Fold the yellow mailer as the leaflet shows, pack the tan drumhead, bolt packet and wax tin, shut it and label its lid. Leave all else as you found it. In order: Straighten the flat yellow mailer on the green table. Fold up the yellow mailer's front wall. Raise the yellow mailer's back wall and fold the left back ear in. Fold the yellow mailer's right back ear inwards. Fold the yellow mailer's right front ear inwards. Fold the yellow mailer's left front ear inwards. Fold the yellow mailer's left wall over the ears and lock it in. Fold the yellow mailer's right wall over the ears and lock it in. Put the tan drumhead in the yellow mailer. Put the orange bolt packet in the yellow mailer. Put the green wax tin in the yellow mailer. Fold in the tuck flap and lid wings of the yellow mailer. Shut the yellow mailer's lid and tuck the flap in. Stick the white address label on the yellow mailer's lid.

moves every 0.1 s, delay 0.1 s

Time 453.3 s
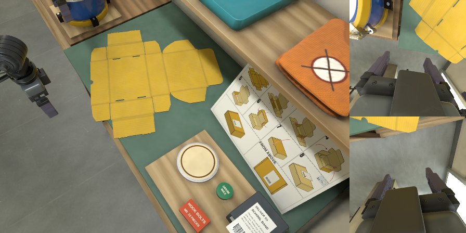C560 R401672363500600500556500417094e334622310 L399661455500600500556500417094e310623447

hold
B501497500
B504487500
B509475500
B513464500
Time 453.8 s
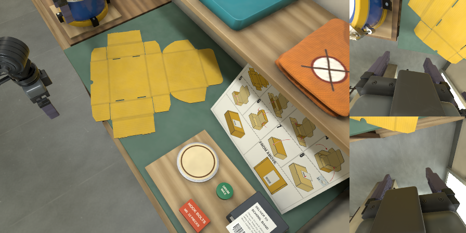C560 R407673359500600500556500417094e339622306 L405661451500600500556500417094e314623443

B516454501
B518447501
B520443500
B520443500
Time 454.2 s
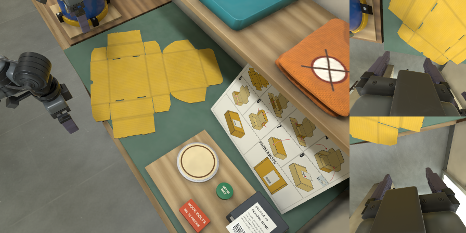C560 R425672346500600500556500417094e358622292 L422661437500600500556500417094e334623429

B520445501
B518449501
B516455500
B513464500
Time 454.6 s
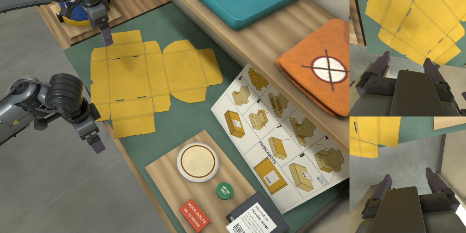C560 R445672331500600500556500417094e378622277 L442661423500600500556500417094e354623414

B509475500
B504487500
hold
hold
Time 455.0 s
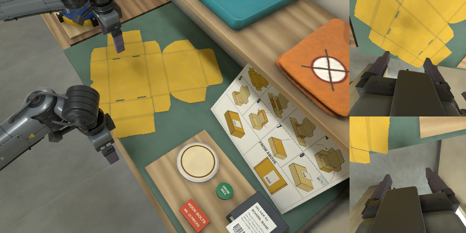C560 R451672326500600500556500417094e384622273 L448661418500600500556500417094e360623410

hold
hold
hold
hold
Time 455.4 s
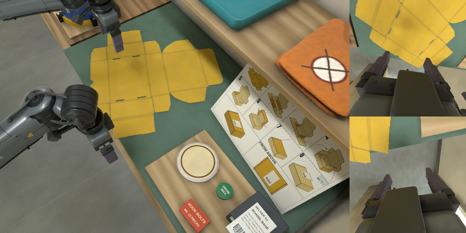C560 R451672327500600500556500417094e384622273 L448661419500600500556500417094e359623410

hold
L501501501
L504505507503500499500
L510512518507501498500
L515521530511502496500
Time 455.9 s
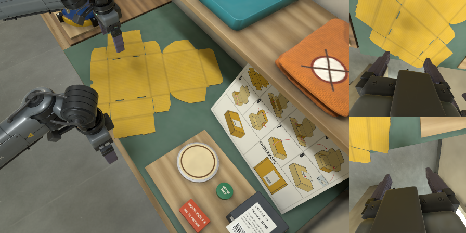C560 R451672327500600500556500417094e384622273 L449663421501600503556502417094e360622413

L519527540513503494500
L518532547512504493500e503493532
L514537551509504493500e503490538
L506539552504504494500e502487541
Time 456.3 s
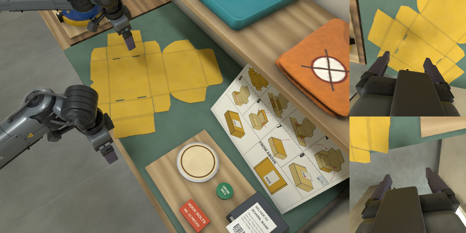C560 R451672327500600500556500417094e384622273 L457676439510597521553513416094e362619427

L496537551500503495500e501484541
L486534547495500497500e500483539
L477528542492498500500e499483535
L473521535491497501500e498484529
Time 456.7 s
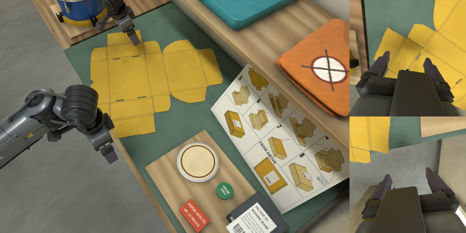C560 R451672327500600500556500417094e384622273 L453693463515597518552507415094e363612444

L475514526491496502500e498486522
L481508517493496502500e500491514
L491503508496498501500e500495507
L497501502
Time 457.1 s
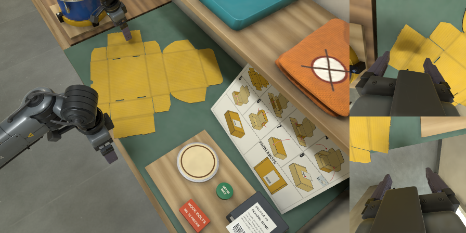C560 R451672327500600500556500417094e384622273 L445697471512599509556500417094e362607451

hold
hold
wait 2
R502501502500500499500
R506502505499500498500
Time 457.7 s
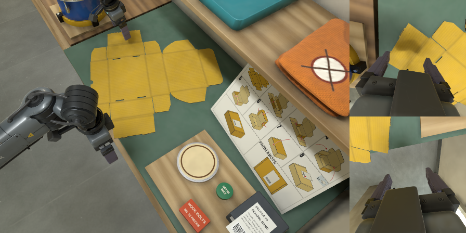C560 R451672327500600500556500417094e384622273 L444697471512599508556500417094e362607451

R511503508498499497500e509502502
R516504511498499495500e509503505
R518505516498499494500e513504506
R521506521498499493500e517504506
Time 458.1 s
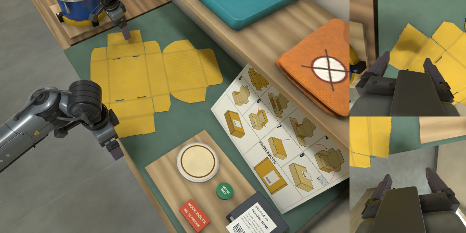C560 R456674331506600497557494418094e390623275 L444697471512599508556500417094e362607451

R524506526499499491500e520504507
R526507531500498490500e522504508
R525508534501497490500e524503509
R524508538503497490500e525502510
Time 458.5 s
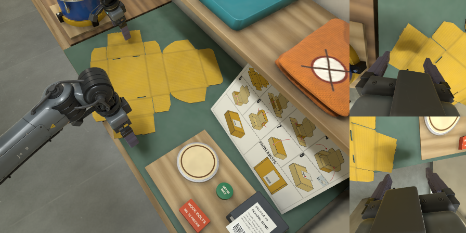C560 R467677343520598496558485420094e400625278 L444697471512599508556500417094e362607451

R521509540504497491500e527501510
R517510541506497493500e528500510
R513511540507496495500e528499510
R508513536507496497500e528498511
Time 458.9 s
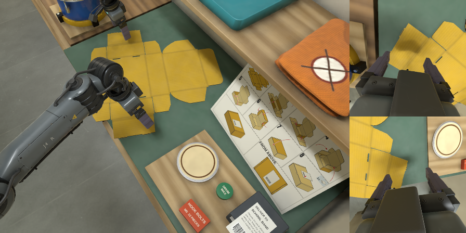C560 R477682363533594504560483422094e414624282 L445697471512599508556500417094e362607451

R503514531507497500500e528496510
R500515524506498503500e528494510
R497516516504499506500e526493510
R495516508503499507500e525493508
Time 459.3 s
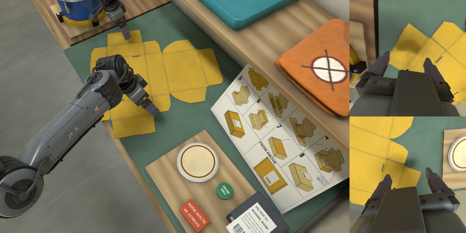C560 R477688373531594512562490422094e427622287 L444697471512599508556500417094e362607451

R494515501501500508500e524492507
R495513494499502509500e522492507
R495510491498503509500e520491507
R496508488497504509500e517492506
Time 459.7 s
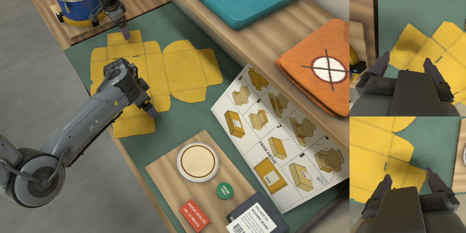C560 R475694373520597512562498421094e437618289 L445697471512599508556500417094e362607451

R497507486497504508500e514493505
R497505487497503506500e512494504
R498503489497503505500e510495504
R499501492497502504500e506497503
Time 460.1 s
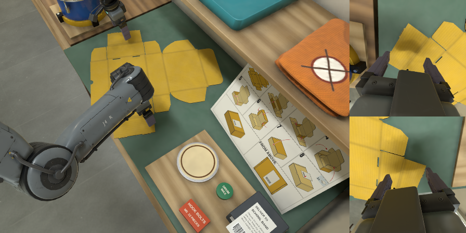C560 R473697367510599507557500418094e442615291 L444697471512599508556500417094e362607451

R500500496e503498502
hold
hold
R500500500
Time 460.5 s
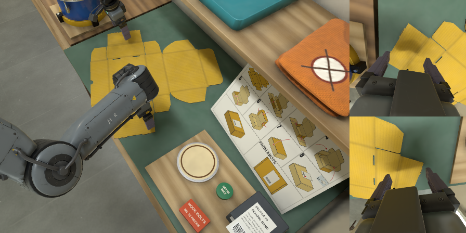C560 R473697366507600505556500417094e443615291 L444697471512599508556500417094e362607451

hold
R500502500500500500471 L500501500500500500471
R499506500 L499506500
R498510500500500500460 L499510500500500500460
R498511499500500500460 L499511500500500500460
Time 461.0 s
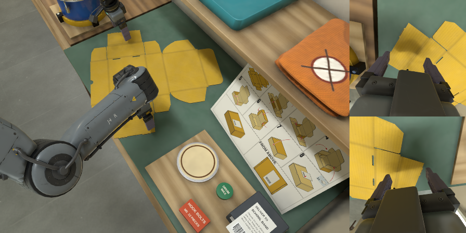C560 R473700366507600505556500417087e443615292 L444700471512599508556500417080e363607450

R499511500500500500460 L499511501500500500460
R499511500500500500460 L500511500500500500460
R498511500500500500460 L500511500500500500460
R499511500500500500460 L500512499500500500463
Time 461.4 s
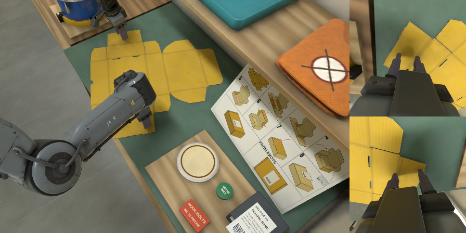C560 R472705366507600505556500417054e442615292 L444705471512599508556500417023e365607449

R500510500500500500460 L500513500
R500509500500500500460 L500513500
R500508500 L500511500
L500509500
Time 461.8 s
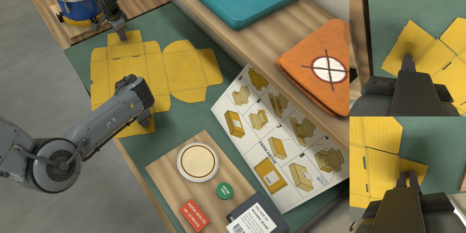C560 R472708366507600504557500418014e442615293 L444708471512599508556500417000e368606447

R501503500 L496509499
R503503501 L486509495
R505503500 L475509490
R506503500 L466509486
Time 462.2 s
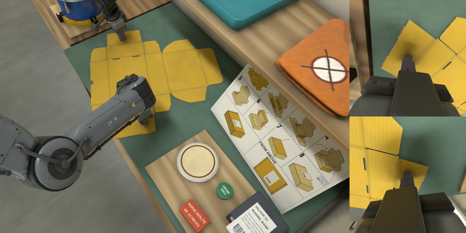C560 R474708366506600504557500418000e443615294 L441708471513599508556500417000e361609449

R505503499 L463509484
R505503500 L465509484
R505503501 L466509484
R505503500 L466509483e472506502
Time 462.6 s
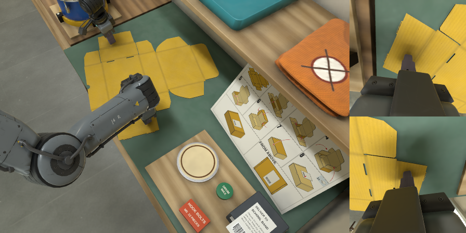C560 R477708367506600504557500418000e444615296 L428708465514599509556499417000e346614450

R505503501 L467509483
R505503502 L468509482
R504503502 L467509481
R503503502 L467509480
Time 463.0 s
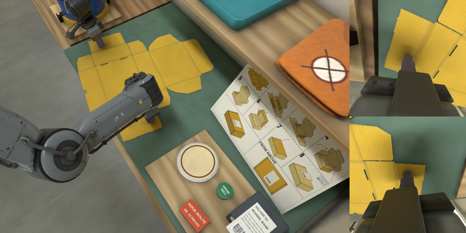C560 R479708369506600505557500418000e445615298 L417708459514599509556500417000e334616450

R503503502 L467509479
R503503502 L468509478
R503503503 L469509478
R503503503 L469509478
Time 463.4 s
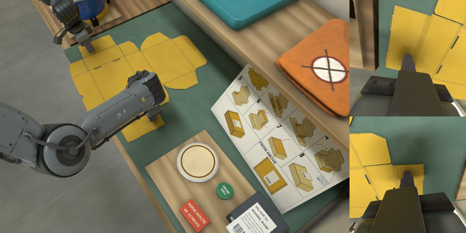C560 R481708370506600504557500418000e446614300 L407708452514599509556500417000e323616449

R502503503 L472509480
L480509486
hold
hold
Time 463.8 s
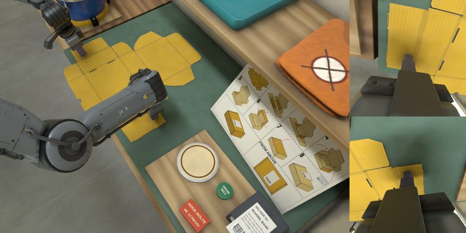C560 R482708371506600504557500418000e446614302 L403708449514599509556500417000e318616449

hold
R495488503501500499500 L485490489e490497502
R489475510501500498500 L478472482499500501500
R480481522501500498500 L481467477501499493500
R474493535502500497500 L483475470501499486500
